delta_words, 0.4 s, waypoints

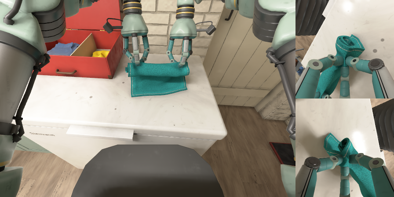R 125 279 428, 0 91 -40, -83 -23 -51, 8, tips 0 -11 143, 11 9 144, -9 6 142. L -38 264 415, 6 91 -40, -89 23 39, 5, tips 0 10 143, 9 -6 144, -10 -5 144. Base. Head 0 48. Camera 401, 0 75 66, 100 0 0

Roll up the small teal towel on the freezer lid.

R right 3 down 11 away 14 tipaway 8 tipleft 1 open 1t500516489i478484482m522487483 L down 14 away 14 tipaway 8 tipleft 1 open 8t500483489i475515480m525515480 B500500500
